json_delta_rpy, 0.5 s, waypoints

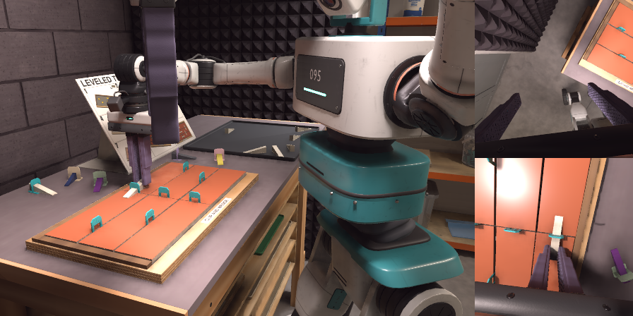R 493 -192 953, 0 0 -100, 81 -58 0, 14. L 457 267 1193, 0 0 -100, 0 -100 0, 128. Base. Camera 475 686 1277, -23 -92 -31, -97 24 -1

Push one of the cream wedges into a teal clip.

{"right": {"position": {"x": 6.5, "y": 8.9, "z": -1.0}, "rotation": {"roll": 0.4, "pitch": -0.3, "yaw": 0.1}, "grip": 0.00}, "left": {"position": {"x": 0.5, "y": 0.3, "z": -0.3}}}
